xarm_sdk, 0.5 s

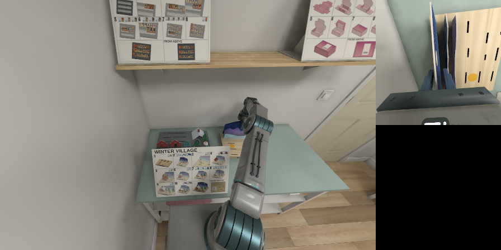R 710 -312 121, 3 -1 -100, -100 8 -3, 24. Base. Head -3 43. Camera 6 146 810, 73 -4 -68, -5 -100 0
arm.set_servo_cartesian([709.9, -311.6, 120.8, -178.4, -0.2, -94.8])
arm.set_gripper_position(185)
base.move(0.0, 0.0, 0.0)
head.move(-2.8, 43.0)

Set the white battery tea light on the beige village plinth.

arm.set_servo_cartesian([709.3, -303.1, 176.0, -178.4, -0.3, -95.3])
arm.set_gripper_position(389)
